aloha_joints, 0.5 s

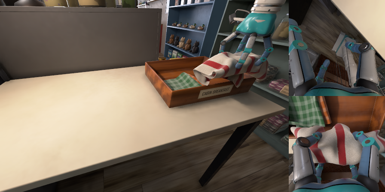R joints 43 112 -63 119 -82 61 -8, 316 -520 168, 6 -1 -100, -88 -47 -5, 94, tips 0 -53 123, 53 0 123, 0 54 123, -59 0 123. L joints 106 91 -123 132 -89 58 35, 323 364 160, 1 -1 -100, 95 -32 1, 58, tips 0 35 123, 97 0 108, 0 -36 123, -96 0 108. Torso joints 528. Base. Head -31 35. Camera 151 -46 289, 69 -43 -58, -52 -85 0
[1.850, 1.590, -2.154, 2.302, -1.548, 1.018, 0.615, 0.46, 0.000, 0.035, 0.123, 0.097, 0.000, 0.108, 0.000, -0.036, 0.123, -0.096, 0.000, 0.108, 0.750, 1.951, -1.092, 2.071, -1.427, 1.069, -0.133, 0.74, 0.000, -0.053, 0.123, 0.053, 0.000, 0.123, 0.000, 0.054, 0.123, -0.059, 0.000, 0.123, 0.528, 0.000, 0.000, 0.000, -0.549, 0.618]

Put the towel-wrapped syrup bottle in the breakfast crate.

[1.850, 1.590, -2.155, 2.302, -1.548, 1.017, 0.614, 0.46, 0.000, 0.035, 0.123, 0.096, 0.000, 0.109, 0.000, -0.036, 0.123, -0.096, 0.000, 0.109, 0.790, 1.811, -1.050, 1.888, -1.445, 1.172, -0.124, 0.62, 0.000, -0.038, 0.123, 0.028, 0.000, 0.121, 0.000, 0.031, 0.122, -0.030, 0.000, 0.121, 0.528, 0.000, 0.000, 0.001, -0.549, 0.618]
